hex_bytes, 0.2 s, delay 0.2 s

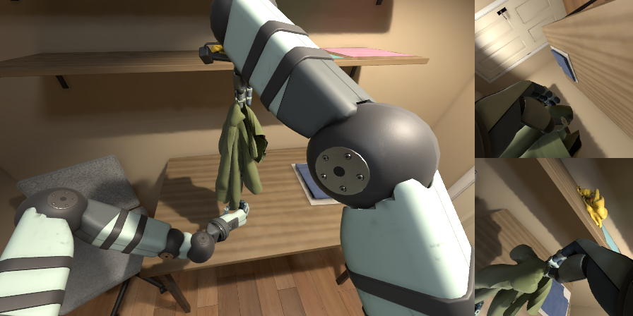R 7 172 453, 0 100 0, -8 0 100, 0, tips 13 29 105, 18 43 106, 4 40 106, -10 38 103. L -9 516 374, -9 35 93, -100 0 -9, 29, tips 13 -17 104, 17 -58 105, 4 -59 105, -10 -59 102. Base. Head -5 38. Camera 1514, 0 62 79, 100 0 0

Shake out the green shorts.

800800800800800800FFF8008008008008008008008008008008008007E580080E800800800D1C8017D7800800834801800828801800828800800800800800800
